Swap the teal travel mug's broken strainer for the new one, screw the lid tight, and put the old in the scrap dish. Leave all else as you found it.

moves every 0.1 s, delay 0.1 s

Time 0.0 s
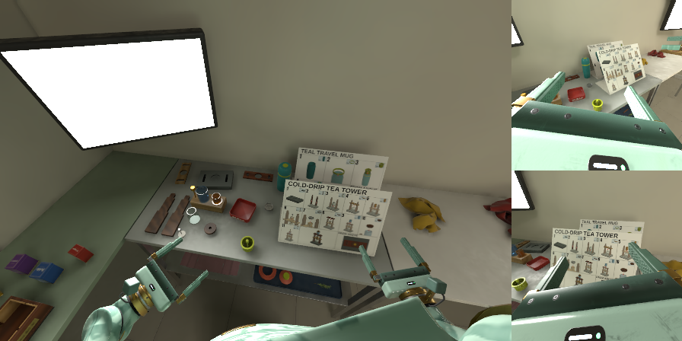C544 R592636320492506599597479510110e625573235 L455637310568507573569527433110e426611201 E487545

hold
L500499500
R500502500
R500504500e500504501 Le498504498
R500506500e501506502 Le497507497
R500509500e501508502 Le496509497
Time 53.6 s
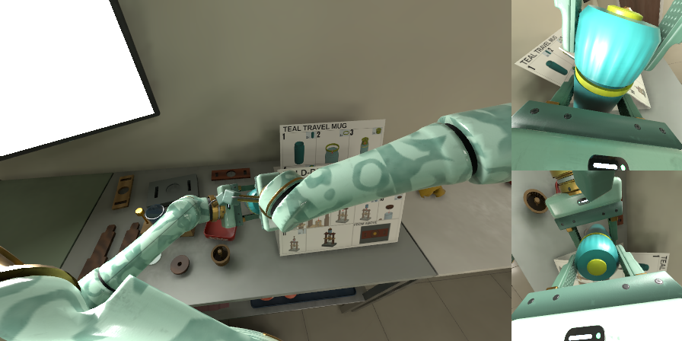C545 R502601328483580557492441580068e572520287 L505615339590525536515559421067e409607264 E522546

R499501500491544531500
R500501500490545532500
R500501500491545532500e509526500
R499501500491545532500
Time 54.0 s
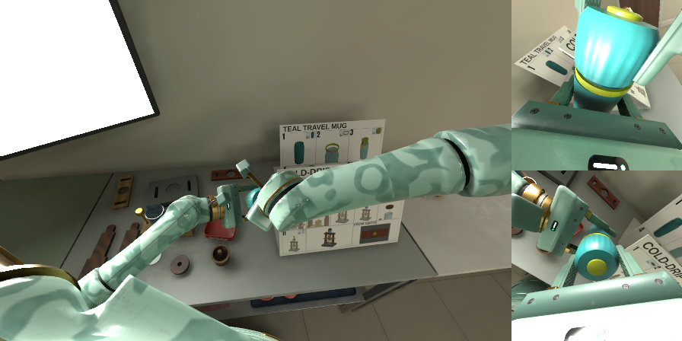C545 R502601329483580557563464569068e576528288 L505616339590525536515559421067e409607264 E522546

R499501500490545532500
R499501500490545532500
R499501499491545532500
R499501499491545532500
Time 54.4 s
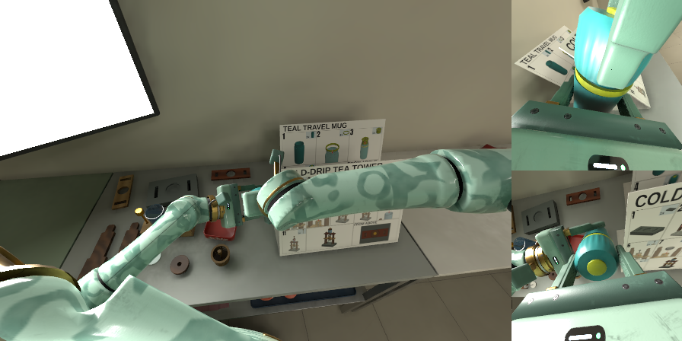C545 R502601329484580557599511513068e580537287 L505615339590525536515559421067e409607264 E522546

R499501499490544532500
R498501499490544533500
R498501499490545533500
R498501499490545533500
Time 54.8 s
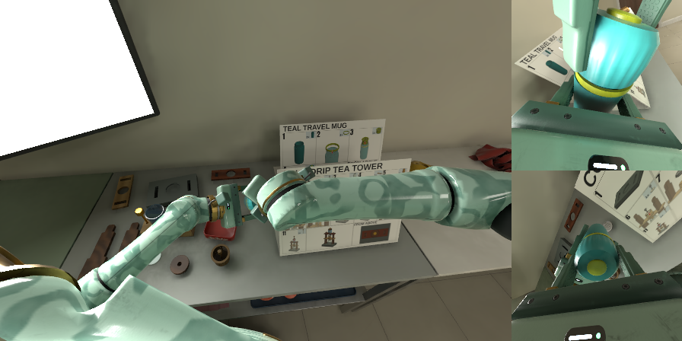C545 R502601329484580558569551449068e581547286 L505615339590525536515559421067e409607264 E522546

R498501499490544533500
R498500499490544532500
R498500499490544533500
R498500499490544533500
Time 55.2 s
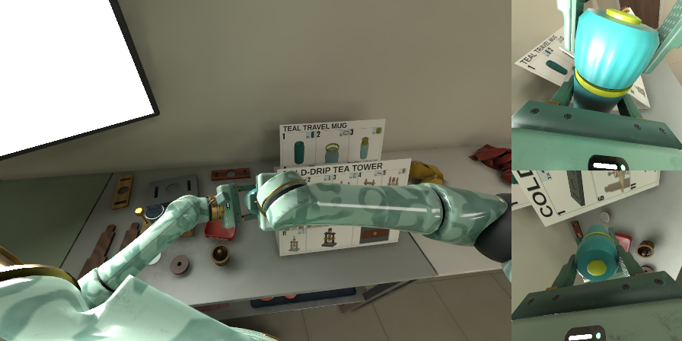C545 R502601329484580557495557418068e581556284 L505615338590525536515559420067e408607264 E522546

R498500499490544533500
R497500499490544533500
R497500499490544533500
R497500499490544533500
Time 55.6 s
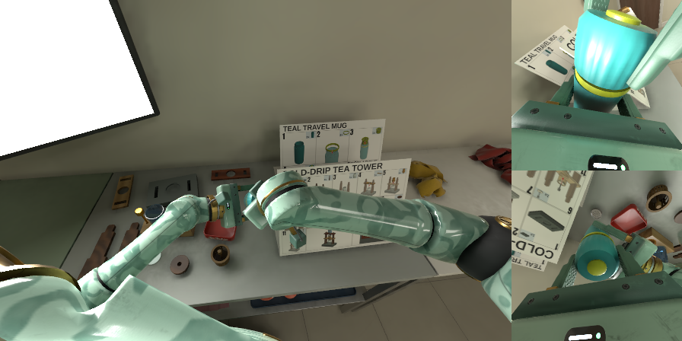C545 R502601329484580557423527442068e580565281 L505615339590525536515558420067e408607264 E522546

R498500499491544533500
R498500499491543532500
R498499500492535527500
R498499500495524520500
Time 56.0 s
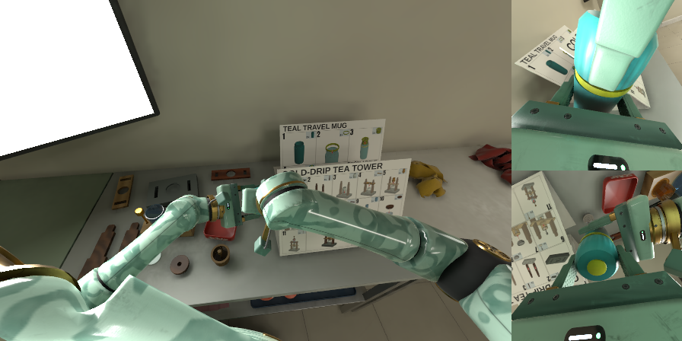C545 R502601329485580557402480502068e577576277 L505615339590525536515559420067e409607264 E522546

R498499499498512511500
R498499499499504505500
hold
hold
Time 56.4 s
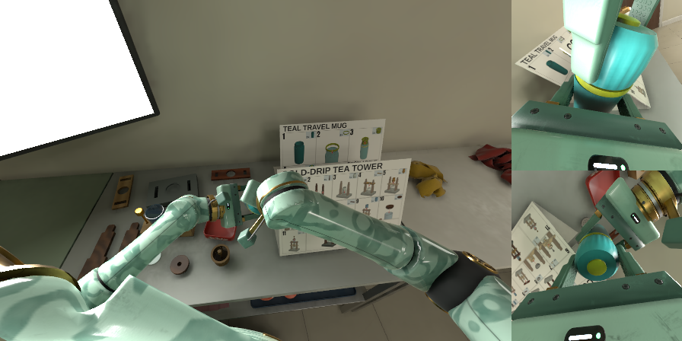C545 R502601329484581557410464526068e575579275 L505615339590525536515559421067e409607264 E522546

R500499499500500500500
hold
hold
hold
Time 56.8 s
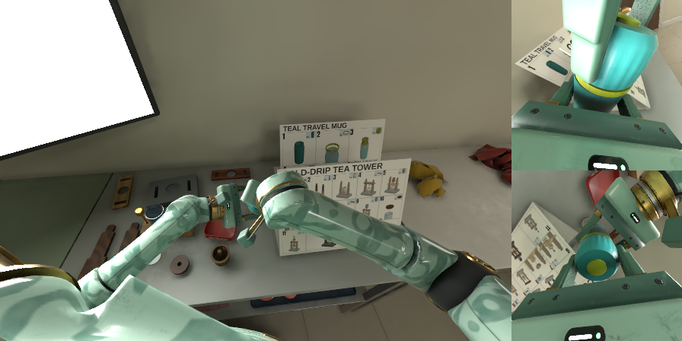C545 R502601329485581557410465526068e575579275 L505615339590525536515559421067e409607264 E522546

R500499500500500500500
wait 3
R500500499500500500514
R500500499500500500513
hold
hold
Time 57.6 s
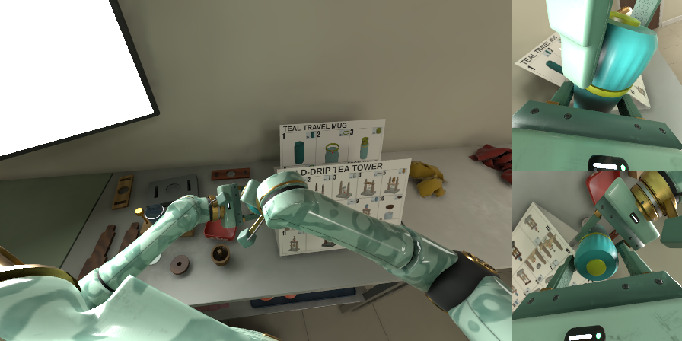C545 R502601329485581557410465526081e575579275 L505615339590525536515559421067e409607264 E522546

R499499500501495498500
R498499500504478487500
R499500500507463475500
R500500500509457470500
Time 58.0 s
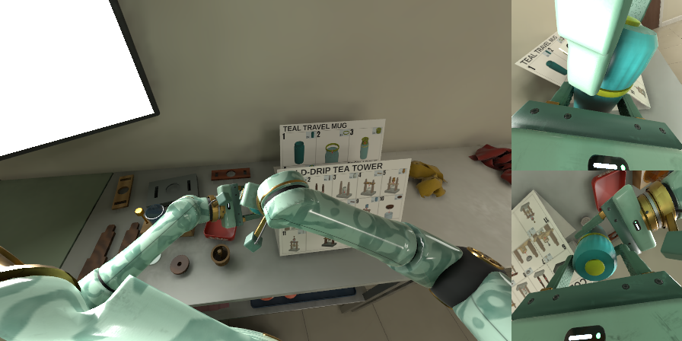C545 R502601329483581557403477504081e576577276 L505615339590525536515559421067e409607264 E522546

R500500500509456469500
R500500499509455469500
R500500499509455469500
R500499499509456469500
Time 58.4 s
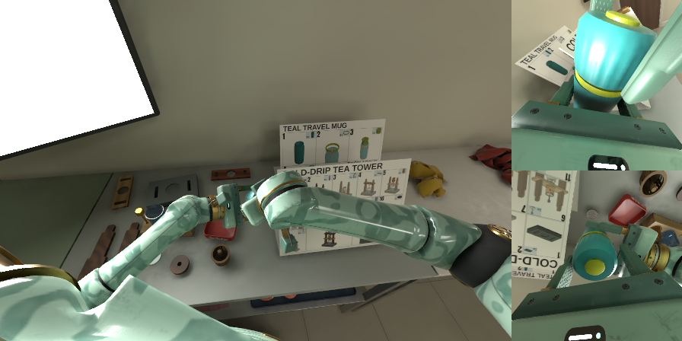C545 R501601329483580557422524442081e580568280 L505615339590525536515559421067e409607264 E522546

R501499500509456469500
R501499500509456469500
R501500499509455468500
R500500499509455468500
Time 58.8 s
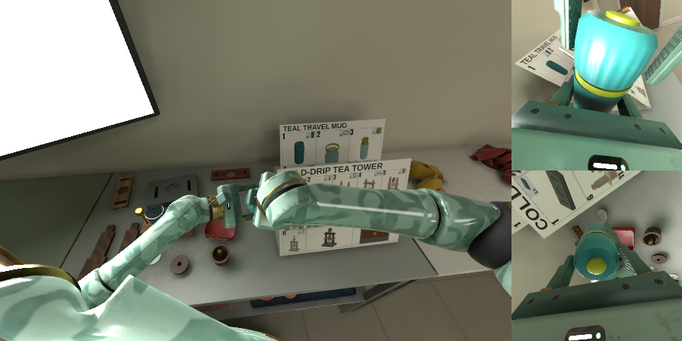C545 R502601329483580557492557418081e581558283 L505615339590525536515559421067e409607264 E522546

R500499500509455469500
R500499500509456469500
R500500499509456469500
R500500499509456469500
